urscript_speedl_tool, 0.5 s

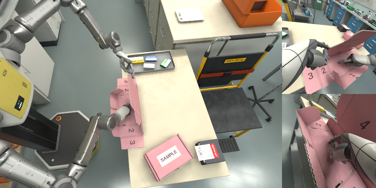R -104 969 378, 9 99 13, 60 -16 78, 0, tips 27 85 101, 31 119 131, 6 43 70, -10 40 64. L -115 814 592, -21 61 -76, -97 -19 12, 0, tips 27 -86 102, 33 -118 131, 6 -44 71, -11 -41 63. Base. Camera 1728, 0 88 48, 100 0 0

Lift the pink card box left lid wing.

speedl(in_tool([-0.001, 0.000, 0.000, 0.00, 0.00, 0.00]), a=5) # right
rq_move(255) # right
set_thumb([0.000, 0.000, 0.000]) # right
set_index([0.000, 0.000, 0.000]) # right
set_middle([0.000, 0.000, 0.000]) # right
set_ring([0.000, 0.000, 0.000]) # right
speedl(in_tool([-0.123, -0.159, -0.033, 0.03, -0.08, -0.06]), a=5) # left
rq_move(255) # left
set_thumb([0.000, 0.000, 0.000]) # left
set_index([-0.003, 0.002, -0.001]) # left
set_middle([0.000, 0.000, 0.000]) # left
set_ring([0.000, 0.000, 0.000]) # left
set_base([0.000, 0.000, 0.000])
